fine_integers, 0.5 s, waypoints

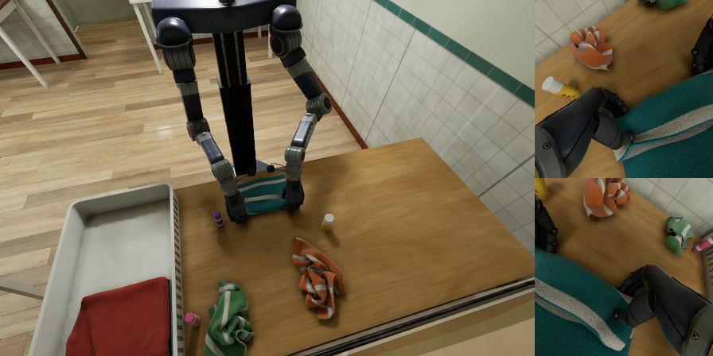R 544 -96 822, -17 17 -97, 99 0 -17, 36, tips 15 19 125, 21 69 126, 4 70 125, -13 71 121, -27 73 109. L 543 89 820, -17 -17 -97, -98 0 18, 38, tips 15 -18 125, 21 -71 125, 4 -71 125, -13 -71 122, -28 -70 109. Base. Camera 1046 -119 1733, -58 15 -80, 26 97 -1
54383,-9558,82163,-20610,-20381,-37,3558,1529,1864,12488,2086,6883,12565,401,6960,12548,-1265,7138,12114,-2741,7331,10927,54336,8911,81989,20598,-20314,-28,3766,1496,-1832,12463,2103,-7113,12524,438,-7084,12481,-1267,-7086,12167,-2797,-6991,10897,0,0,0

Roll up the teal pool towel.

55004,-9500,81814,-20618,-20391,-51,887,1541,2477,12426,2086,5722,12575,403,5883,12553,-1263,6358,12114,-2752,6356,10930,54975,8877,81708,20601,-20318,-14,1342,1501,-2815,12400,2102,-6243,12540,442,-6197,12542,-1268,-6130,12175,-2781,-6011,10899,-17,5,0
